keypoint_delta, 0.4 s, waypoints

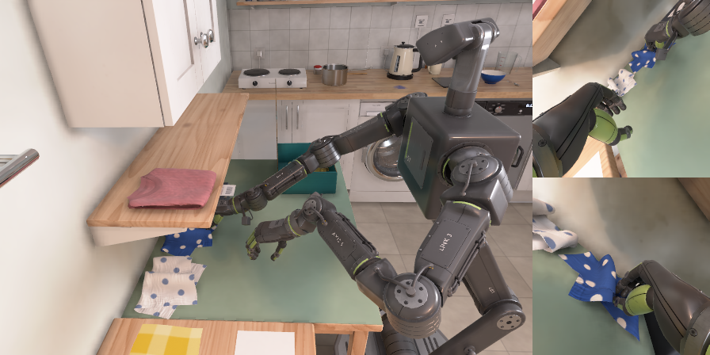R -246 784 990, -55 83 3, -84 -55 -3, 5, tips 15 37 124, 21 56 125, 4 57 126, -13 58 121, -28 59 109. L -19 677 734, -20 98 1, 94 19 -30, 32, tips 15 -23 124, 21 -70 125, 4 -70 125, -12 -70 121, -28 -73 109. Base. Camera 1625, -1 51 86, 100 3 0

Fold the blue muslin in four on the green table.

R501501501496497500504502500t500500500i500500500m500500500r500500500l500500500 L500500500504501499496499501t500500500i500500500m500499500r500501500l500500500 B500500500
